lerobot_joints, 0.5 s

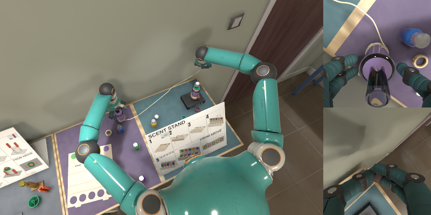R joints 125 58 -114 73 89 -70 161, 675 -341 167, 33 -38 -87, -54 -83 15, 2, tips 0 -13 145, 12 2 144, -12 11 147. L joints 97 56 -68 69 -91 92 165, 609 252 94, 0 1 -100, -65 76 1, 60, tips 0 39 146, 12 -38 146, -12 -38 147. Torso joints 435. Base. Camera 51 173 1022, 46 -16 -87, -38 -92 -3
{"right_j1.pos": 125.4, "right_j2.pos": 58.5, "right_j3.pos": -114.2, "right_j4.pos": 72.6, "right_j5.pos": 88.9, "right_j6.pos": -70.1, "right_j7.pos": 161.0, "right_grip.pos": 1, "right_thumb_x.pos": 0.0, "right_thumb_y.pos": -12.6, "right_thumb_z.pos": 145.1, "right_index_x.pos": 11.5, "right_index_y.pos": 1.9, "right_index_z.pos": 143.6, "right_middle_x.pos": -11.5, "right_middle_y.pos": 10.7, "right_middle_z.pos": 146.6, "left_j1.pos": 96.6, "left_j2.pos": 55.7, "left_j3.pos": -67.8, "left_j4.pos": 69.3, "left_j5.pos": -90.6, "left_j6.pos": 91.6, "left_j7.pos": 165.3, "left_grip.pos": 47, "left_thumb_x.pos": 0.0, "left_thumb_y.pos": 39.0, "left_thumb_z.pos": 145.6, "left_index_x.pos": 11.5, "left_index_y.pos": -37.8, "left_index_z.pos": 146.5, "left_middle_x.pos": -11.5, "left_middle_y.pos": -37.7, "left_middle_z.pos": 146.9, "t1.pos": 435.3, "forward.pos": 0.0, "left.pos": 0.0, "turn_left.pos": 0.0}

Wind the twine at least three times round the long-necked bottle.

{"right_j1.pos": 125.4, "right_j2.pos": 58.5, "right_j3.pos": -114.2, "right_j4.pos": 72.6, "right_j5.pos": 88.9, "right_j6.pos": -70.1, "right_j7.pos": 161.0, "right_grip.pos": 0, "right_thumb_x.pos": 0.0, "right_thumb_y.pos": -4.7, "right_thumb_z.pos": 141.9, "right_index_x.pos": 11.5, "right_index_y.pos": 1.3, "right_index_z.pos": 143.3, "right_middle_x.pos": -11.5, "right_middle_y.pos": -3.4, "right_middle_z.pos": 140.3, "left_j1.pos": 96.4, "left_j2.pos": 55.9, "left_j3.pos": -67.8, "left_j4.pos": 69.8, "left_j5.pos": -90.6, "left_j6.pos": 91.5, "left_j7.pos": 165.5, "left_grip.pos": 34, "left_thumb_x.pos": 0.0, "left_thumb_y.pos": 29.9, "left_thumb_z.pos": 145.6, "left_index_x.pos": 11.5, "left_index_y.pos": -28.9, "left_index_z.pos": 146.5, "left_middle_x.pos": -11.5, "left_middle_y.pos": -27.8, "left_middle_z.pos": 146.9, "t1.pos": 435.3, "forward.pos": -0.1, "left.pos": 0.2, "turn_left.pos": 0.0}
